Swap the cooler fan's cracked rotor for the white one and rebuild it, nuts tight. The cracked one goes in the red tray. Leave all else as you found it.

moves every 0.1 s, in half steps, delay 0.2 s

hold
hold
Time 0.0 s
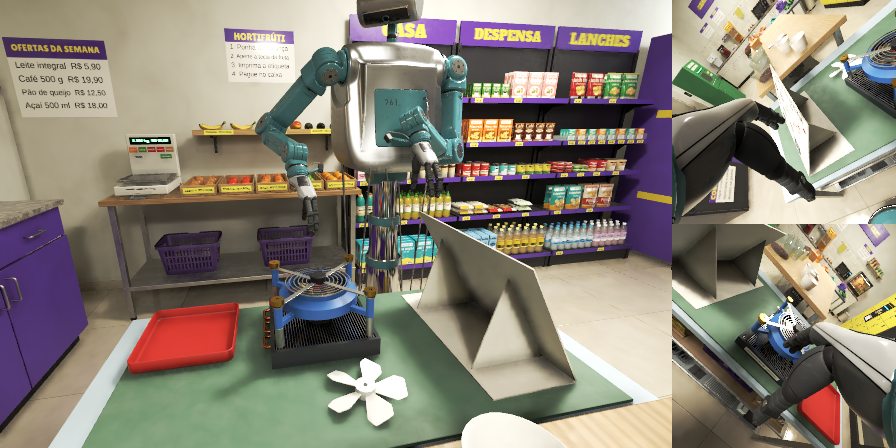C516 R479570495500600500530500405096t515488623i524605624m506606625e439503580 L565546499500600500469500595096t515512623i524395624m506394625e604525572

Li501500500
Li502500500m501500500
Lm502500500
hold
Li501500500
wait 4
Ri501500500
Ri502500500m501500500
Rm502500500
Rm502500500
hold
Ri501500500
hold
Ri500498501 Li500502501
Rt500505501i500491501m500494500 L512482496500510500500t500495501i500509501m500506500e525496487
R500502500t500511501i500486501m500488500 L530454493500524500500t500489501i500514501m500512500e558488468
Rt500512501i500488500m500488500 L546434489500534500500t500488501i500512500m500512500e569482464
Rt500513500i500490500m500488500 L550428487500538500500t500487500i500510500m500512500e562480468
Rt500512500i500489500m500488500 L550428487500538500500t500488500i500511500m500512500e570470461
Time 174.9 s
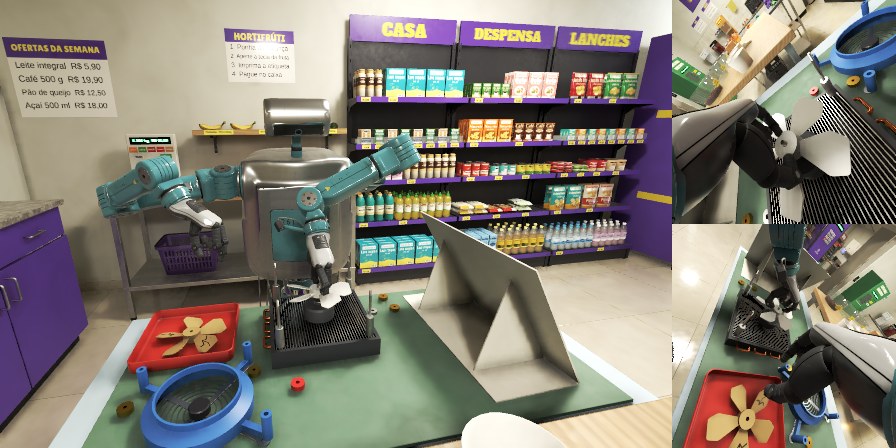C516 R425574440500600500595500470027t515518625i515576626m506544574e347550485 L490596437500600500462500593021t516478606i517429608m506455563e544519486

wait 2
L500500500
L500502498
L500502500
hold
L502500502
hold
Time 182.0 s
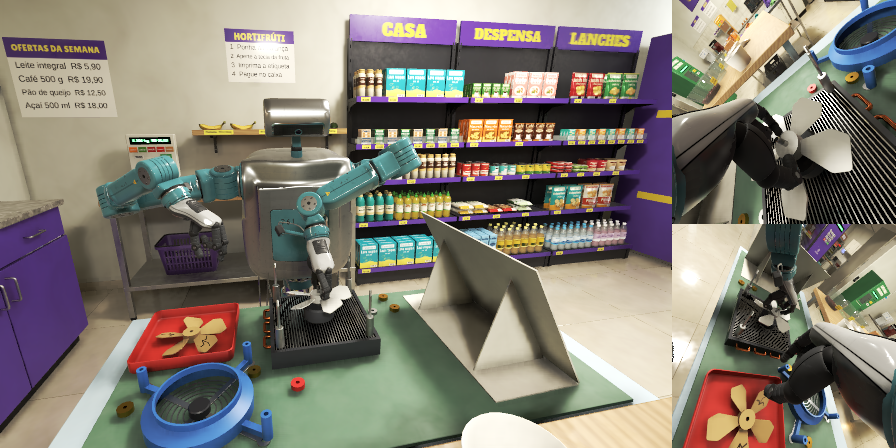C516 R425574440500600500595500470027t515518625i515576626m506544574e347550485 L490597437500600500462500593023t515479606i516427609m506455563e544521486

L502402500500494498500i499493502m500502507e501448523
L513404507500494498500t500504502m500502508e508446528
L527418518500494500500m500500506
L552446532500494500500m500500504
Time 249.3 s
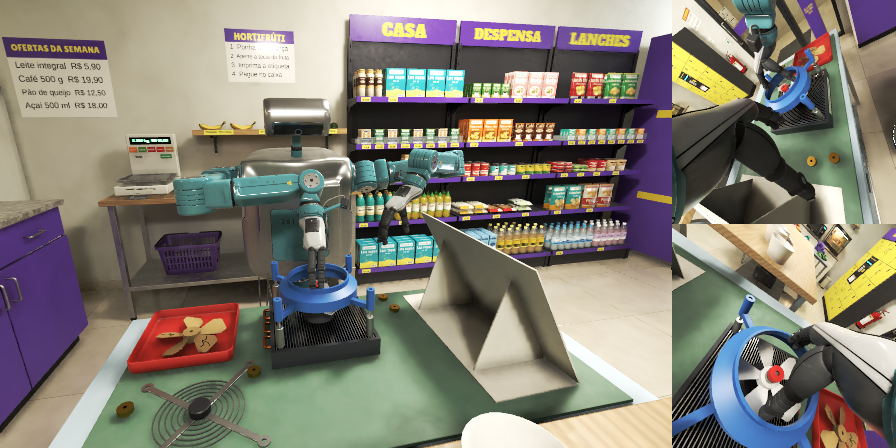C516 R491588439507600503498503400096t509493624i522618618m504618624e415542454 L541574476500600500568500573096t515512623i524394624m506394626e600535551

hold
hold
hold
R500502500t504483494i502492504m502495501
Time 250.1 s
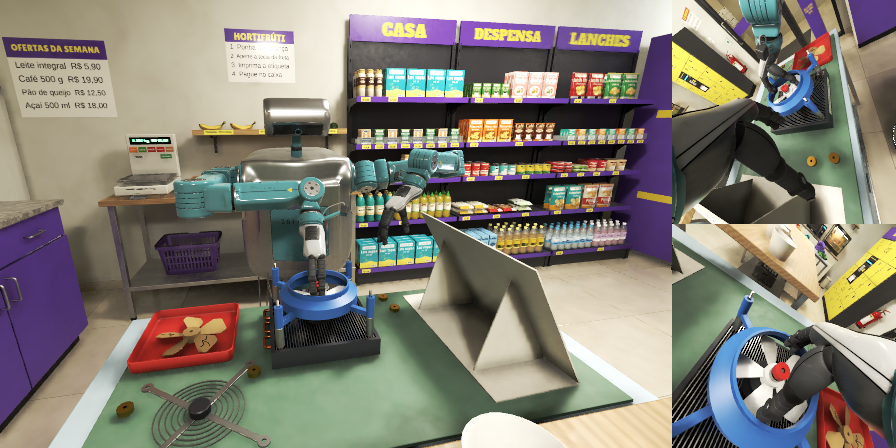C516 R491591439507600503498503400086t514497624i524596625m506601625e415542454 L541574476500600500568500573096t515512623i524394624m506394626e600534551

R498442500t500509500i500489500m500489500
R495432495500498502500t500508500i500494500m500488500
R489440485500496502500t500497500i500499500m500499500
R474462468t501512499i499491499m500494499
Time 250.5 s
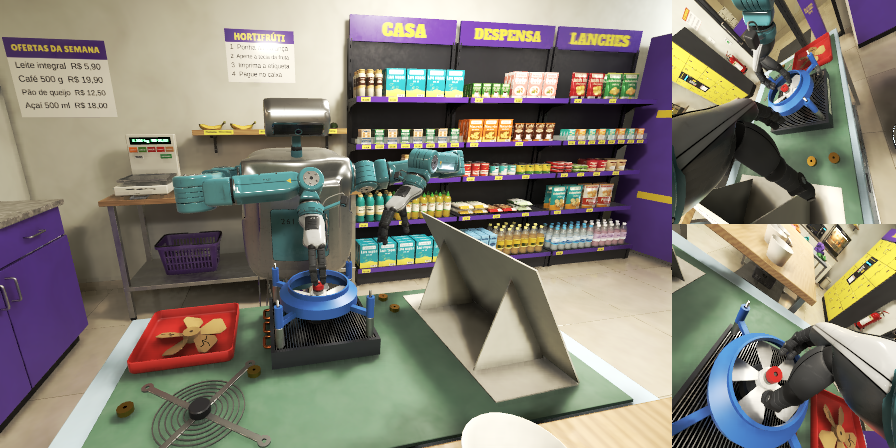C516 R490581439507600503499503400057t515511624i524582625m506585625e414537454 L541573476500600500568500573096t515512623i524394624m506394626e600534551

R458484448500496502500t500501500i500498500m500498500
R445496431500494502500t500502500m500495500
R439500423m500497501e440502501
R434500418498496500500e442500504
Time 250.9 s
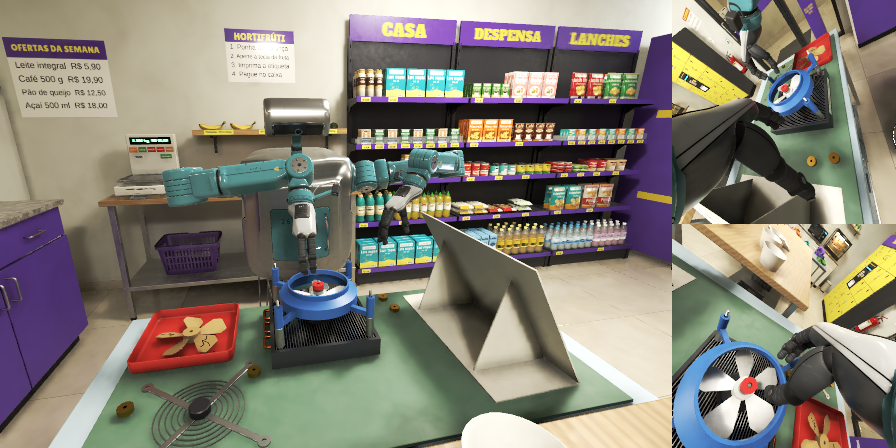C516 R482576428505600503502503400050t515514624i524579625m506582625e406536454 L541574476500600500568500573096t515512623i524394624m506394626e600534551

R432500418498494502500
R434500418498494502500
R434500418500494502500
R434500418500494502500
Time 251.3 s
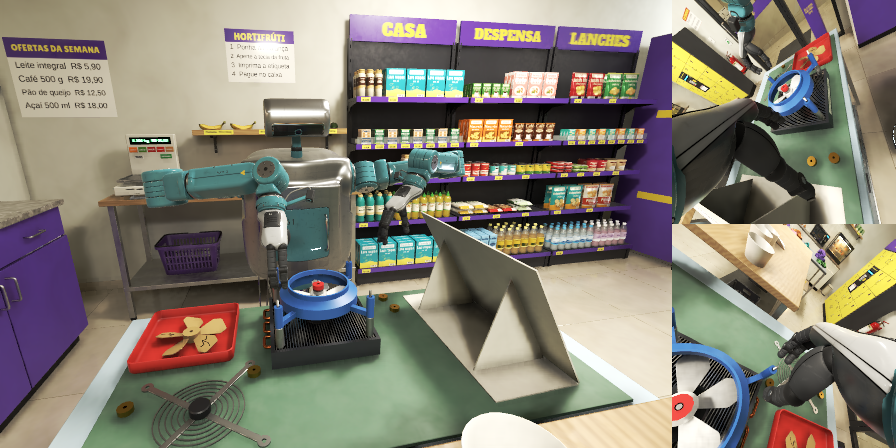C516 R468576411504600502506502400050t515514624i524580625m506579625e394537455 L541573476500600500568500573096t515512623i524394624m506394626e600535551

R434502418498494502500
R434502418498496502500
R434502418498496502500e489500504
R437512421498494502500
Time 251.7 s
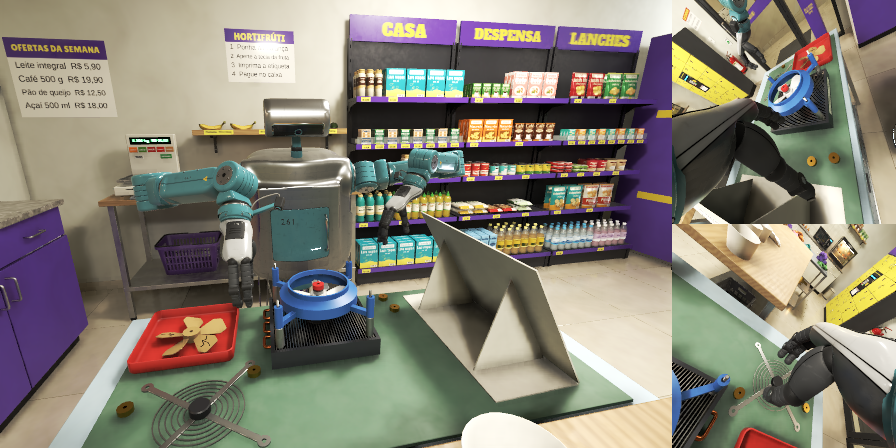C516 R454576393503600502510502401050t515514624i524580625m506579625e389539456 L541573476500600500568500573096t515512623i524394624m506394626e600535551

R440526426498494502500
R451556440498494502500
R466578458498494502500
R482594478498494502500
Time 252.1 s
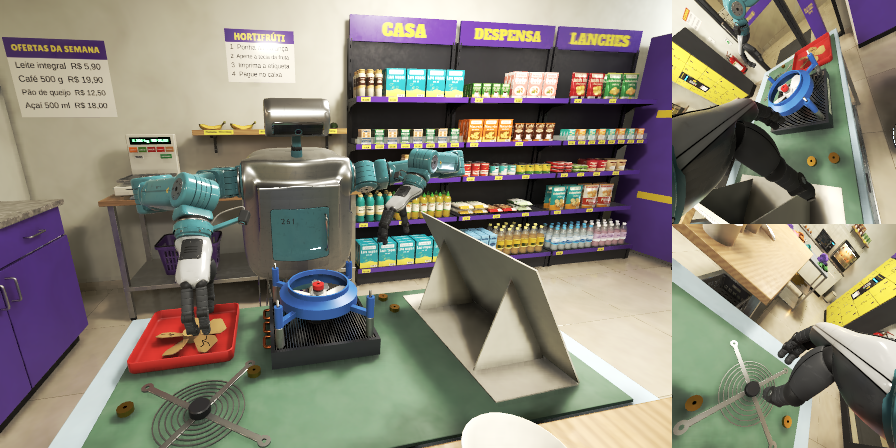C516 R441582377502600502515502401050t515514624i524580625m506579625e389542456 L541574476500600500568500573096t515512623i524394624m506394626e600534551

R494602490498494502500
R498600498498494502500e500542502
R500590500498496502500e502536502
R500570500498496500500e503530503
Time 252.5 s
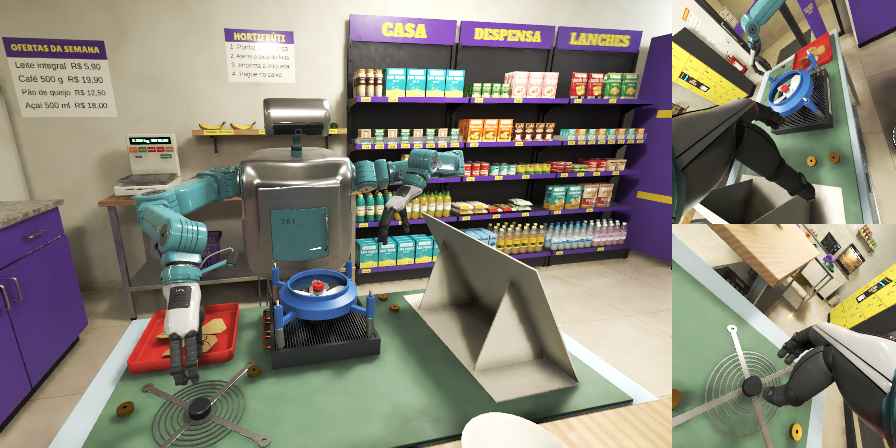C516 R439603374501600501519501402050t515514624i524580625m506579625e390552456 L541574476500600500568500573096t515512623i524394624m506394626e600535551

R502550502
R502524502
R500508500
hold
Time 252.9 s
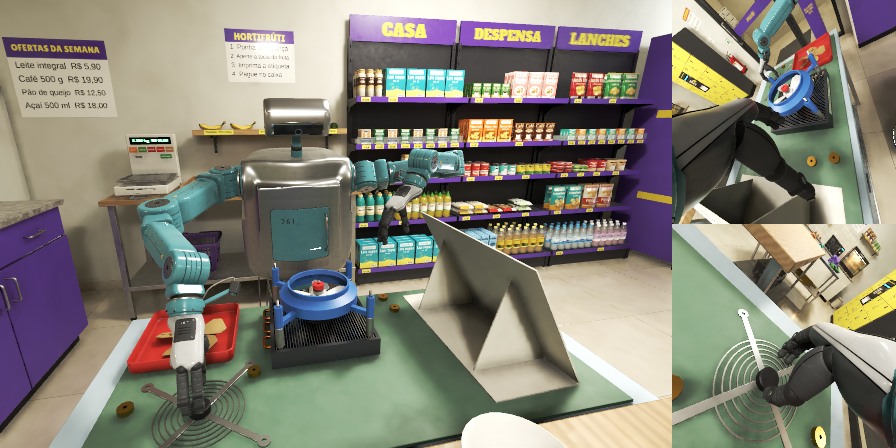C516 R439614374501600500521500402050t515514624i524580625m506579625e390557456 L541573476500600500568500573096t515512623i524394624m506394626e600535551

hold
hold
R500500500500500502500
hold
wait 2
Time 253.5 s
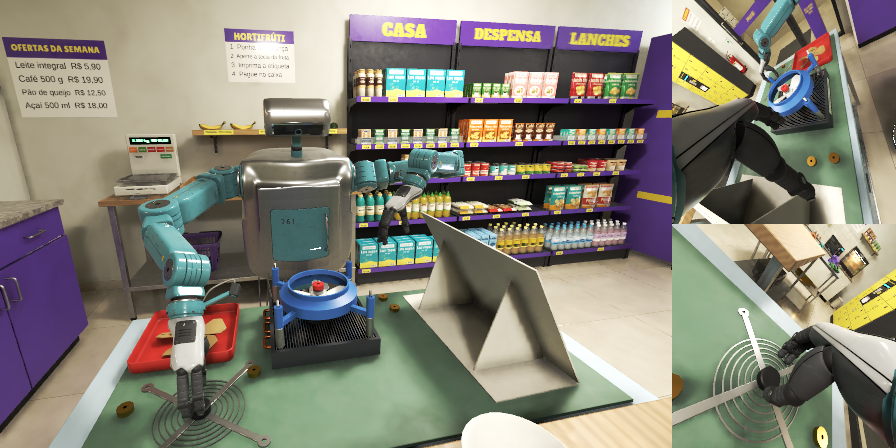C516 R439615374500600500521500402050t515514624i524580625m506579625e391557456 L541574476500600500568500573096t515512623i524394624m506394626e600535551

R500512500t500505500i500496500m500495500
R500524500
R500528498t500505500i500495500m500495500
R502524498t500504500i500496500m500495500
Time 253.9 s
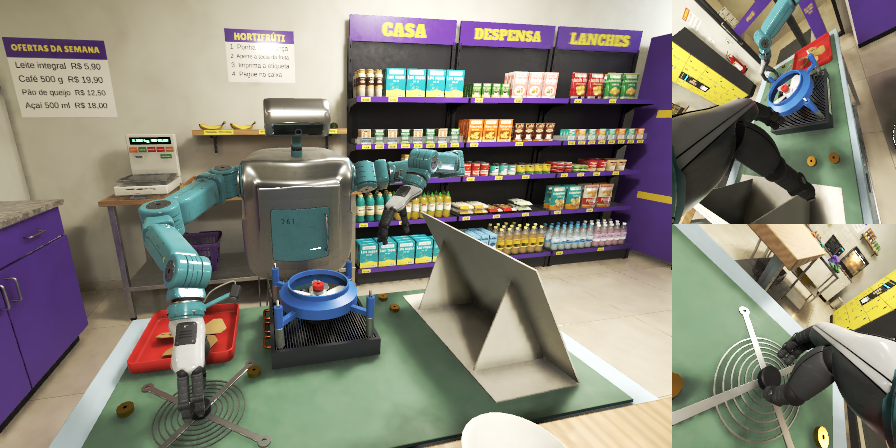C516 R439617374500600500521500402044t515517624i524577625m506575625e391558456 L541573476500600500568500573096t515512623i524394624m506394626e600535551

R500514500t500504500i500496500m500495500
Rt500499500i500496500m500495500
Ri500496500m500495500
Ri500496500m500495500
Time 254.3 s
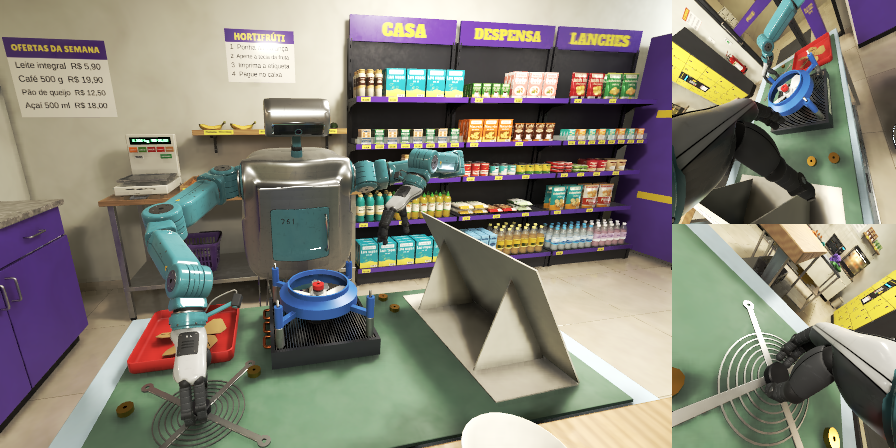C516 R439620374500600500521500402036t515520624i524572625m506569626e392560456 L541573476500600500568500573096t515512623i524394624m506394626e600535551

Ri500496500m500500499
Ri500496500
Ri500496500
Ri500496500
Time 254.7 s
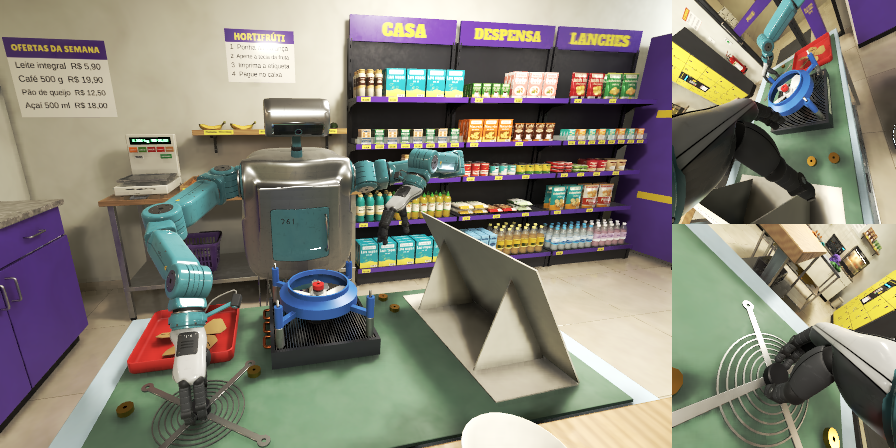C516 R439620374500600500521500402034t515518624i524567625m506568625e392560456 L541573476500600500568500573096t515512623i524394624m506394626e600535551

Rt500506500i500499500m500498500
Rt501512498i499497499m500496499
Rt501513498i499496499m500495499
Rt501514497i499494498m500494498
Rt501516497i499492498m500493498
Rt501517496i499491497m500492497
Rt501519496i499490497m500491497
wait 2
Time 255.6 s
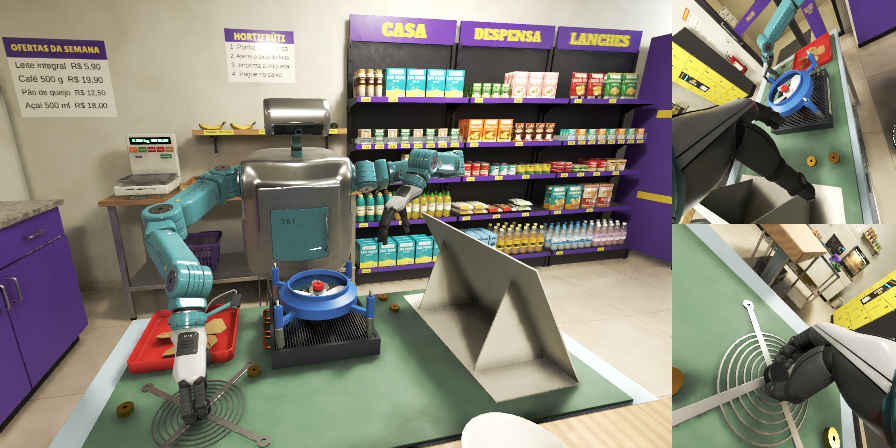C516 R439620374500600500521500402030t515521624i524565625m506567625e392560457 L541573476500600500568500573096t515512623i524394624m506394626e600535551

R502482500
R500456500
R500428500
R500408500500502500500t501520495m499490497
R500398500502504500500t502522494i498489497m499489496e495448495
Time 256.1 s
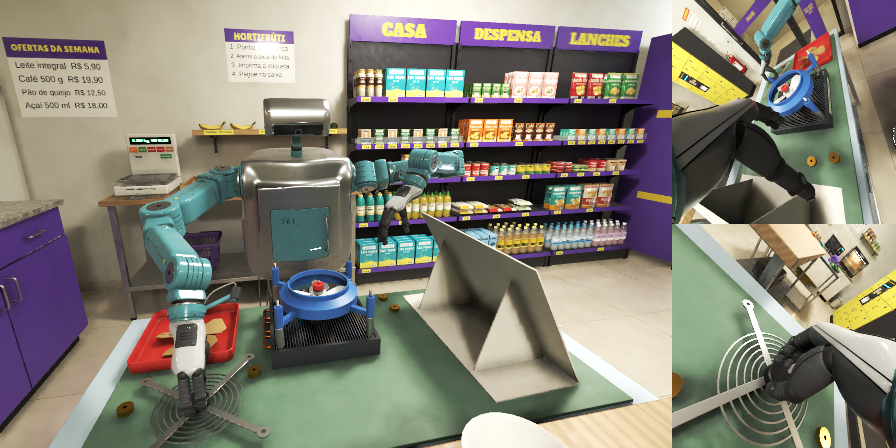C516 R439612374500600500521500402030t515521624i524565625m507567625e390556456 L541573476500600500568500573096t515512623i524394624m506394626e600535551

R502394500502504500500t502525493i498488496m499488495e499444496
R510398510500504500500t502526493i498487496e498450500
R521404525500504500500e495454503
R537424547500506500500
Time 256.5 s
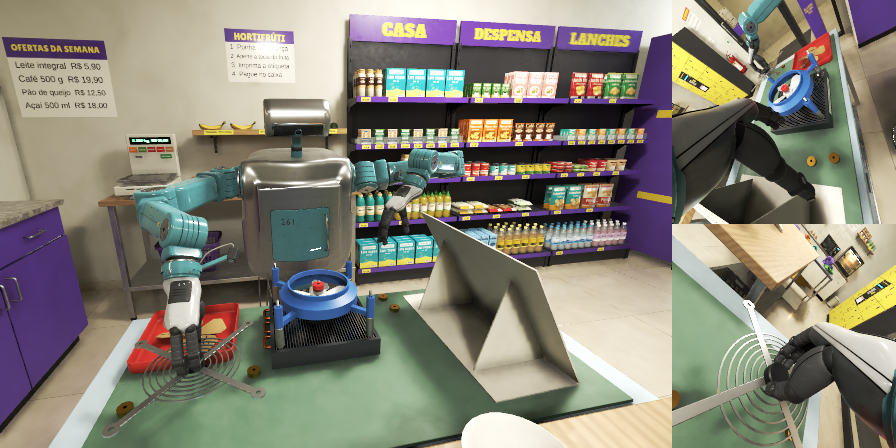C516 R440590375500600500518500402029t515521624i524565625m506567625e389545456 L541573476500600500568500573096t515512623i524394624m506394626e600535551

R554450565
R562474573500504500500
R567490580502504500500
R568498582502504500500
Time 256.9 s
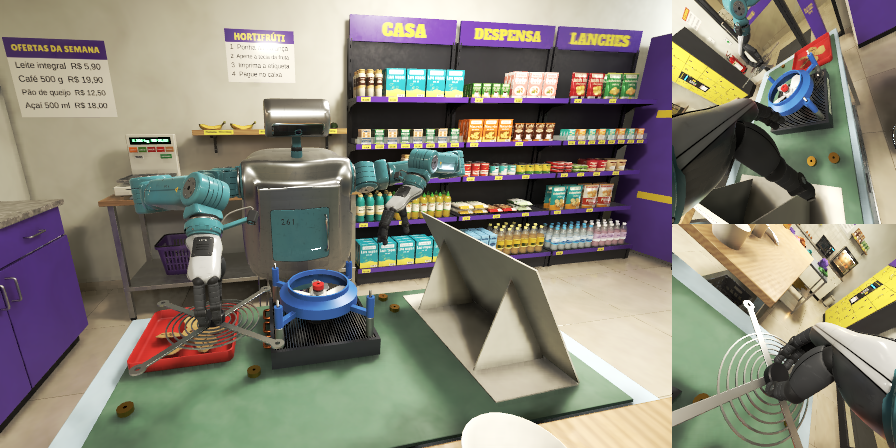C516 R450578387500600499515499401029t515521624i524564625m506566625e388540456 L541574476500600500568500573096t515512623i524394624m506394626e600535551

R568500582500504500500e521486496
R568500582500504500500
R568498582502504500500
R569500580
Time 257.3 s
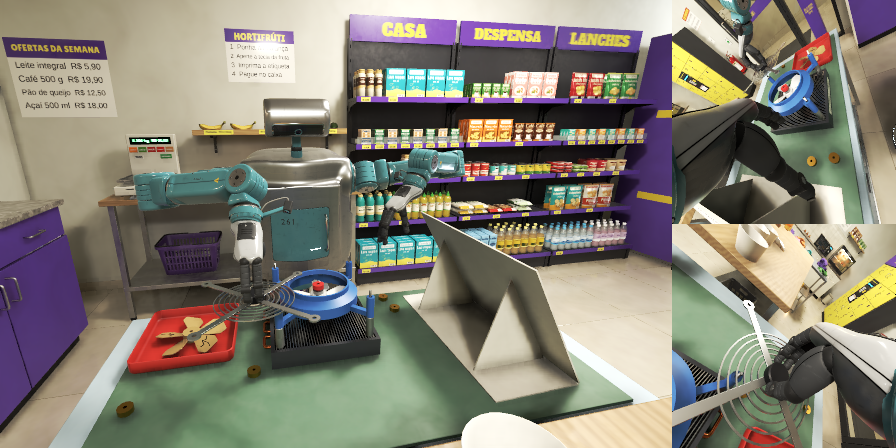C516 R464578405500600499511499401029t515521624i524564625m506566625e392537455 L541573476500600500568500573096t515512623i524394624m506394626e600535551

R569500580502504500500
R566498582
R566498582500504500500e558486498
R559498570
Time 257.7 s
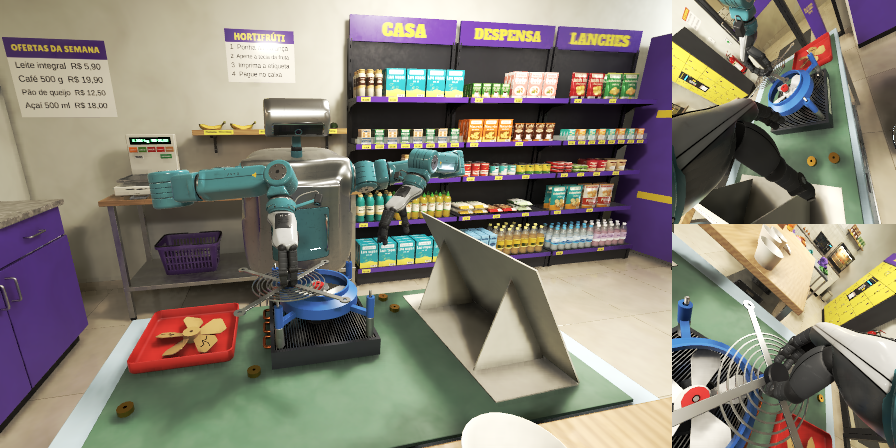C516 R479578423500600500509500400029t515521624i524564625m506566625e403537454 L541574476500600500568500573096t515512623i524394624m506394626e600535551

R547500557500502500500
R531506537
R516510520
R507508508
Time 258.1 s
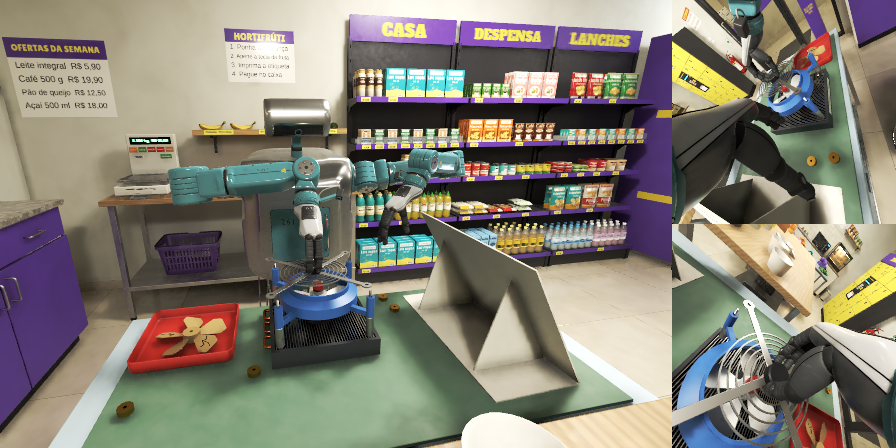C516 R489578435500600499507499400029t515521624i524564625m506566625e414535454 L541573476500600500568500573096t515512623i524394624m506394626e600535551

hold
hold
hold
R500500500
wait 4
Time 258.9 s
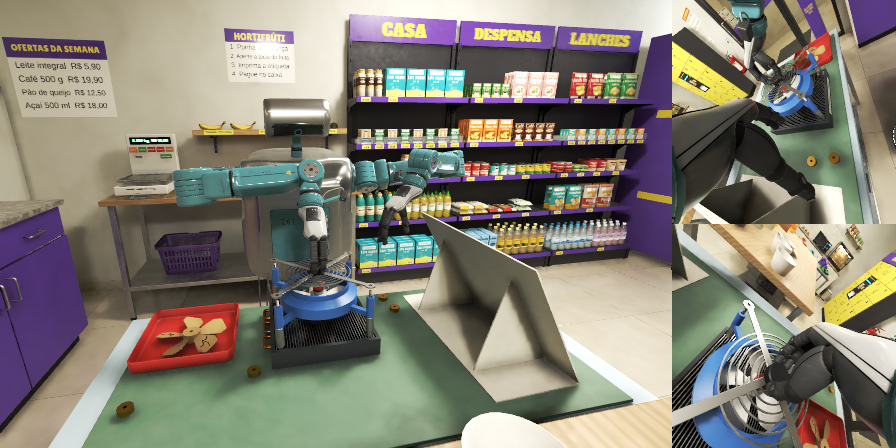C516 R490579436500600500507500400029t515521624i524564625m506566625e415536454 L541574476500600500568500573096t515512623i524394624m506394626e600535551

R502502500502502500500
R502506500
R502510500502500500500
R500510500
R500510500
R500510502
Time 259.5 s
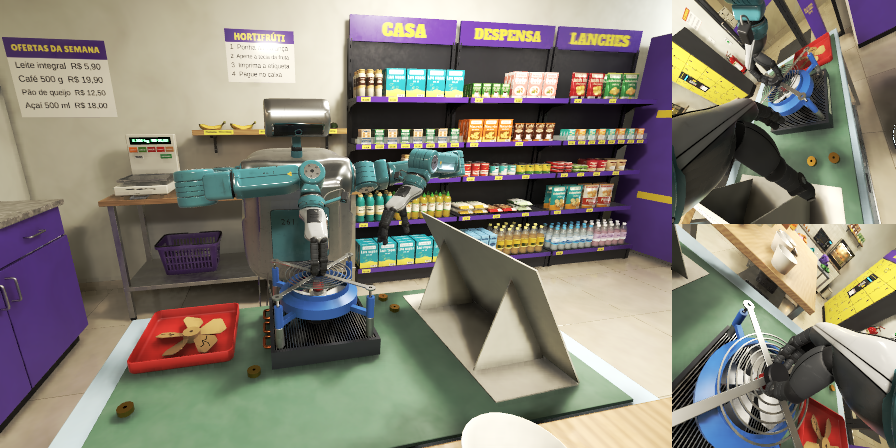C516 R490581436499600501506501400029t515521624i524564625m506566625e415537454 L541574476500600500568500573096t515512623i524394624m506394626e600535551

R500512502
R500512500
R500512500
R500510500
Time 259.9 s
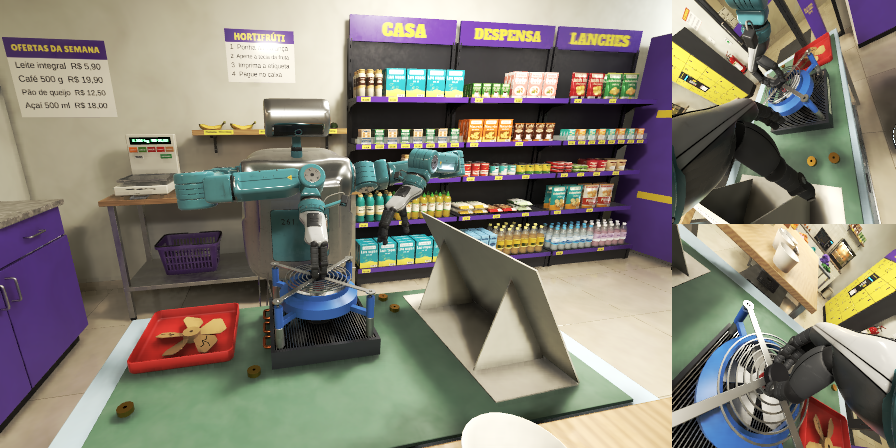C516 R490583437500600501506501400029t515521624i524564625m506566625e415538454 L541573476500600500568500573096t515512623i524394624m506394626e600535551

R500506500
R500500500
hold
hold
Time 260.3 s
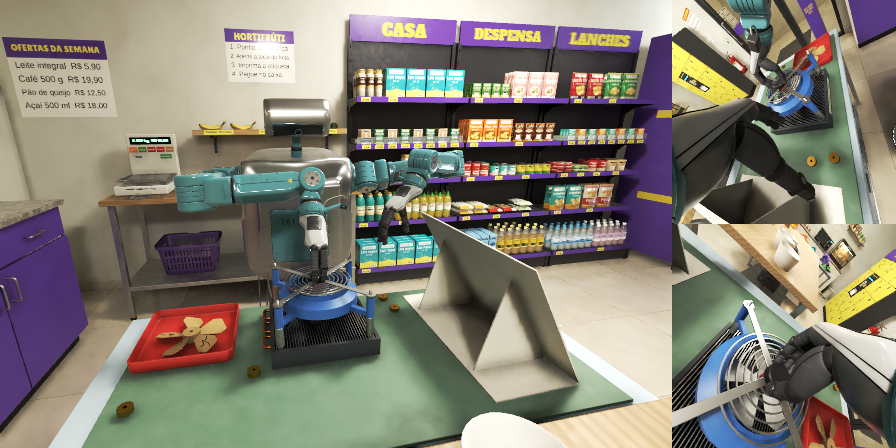C516 R490585437500600501506501400029t515521624i524564625m506566624e415539454 L541574476500600500568500573096t515512623i524394624m506394626e600535551

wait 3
R500500498
R500502498
R502502498
R502500502
hold
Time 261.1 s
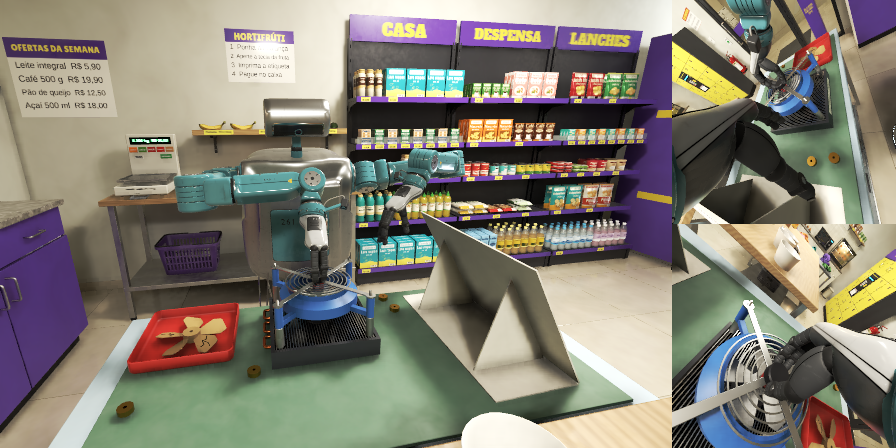C516 R490585436499600501506501400029t515521624i524564625m506566624e415539454 L541574476500600500568500573096t515512623i524394624m506394626e600535551

R499498504
hold
R498498502
R498500500
R498500498
